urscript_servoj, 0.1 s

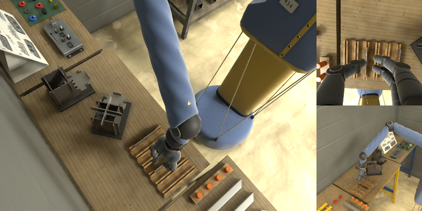R joints 103 13 -126 94 -56 2 -94, 812 -12 139, 13 -2 -99, -11 -99 1, 18, tips 0 -21 176, 15 20 178, -15 19 178. Torso joints 868. Base. Camera 1037 78 1187, -34 -24 -91, -70 71 8
servoj([1.7898, 0.2353, -2.1968, 1.6402, -0.9843, 0.0402, -1.6440])
rq_move(225)
set_thumb([0.000, -0.021, 0.176])
set_index([0.015, 0.020, 0.178])
set_middle([-0.015, 0.019, 0.178])
set_torso([0.868])
set_base([0.000, 0.000, 0.0000])

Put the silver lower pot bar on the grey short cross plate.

servoj([1.7542, 0.2173, -2.2034, 1.6207, -0.9666, 0.0097, -1.6486])
rq_move(224)
set_base([0.000, 0.000, 0.0002])
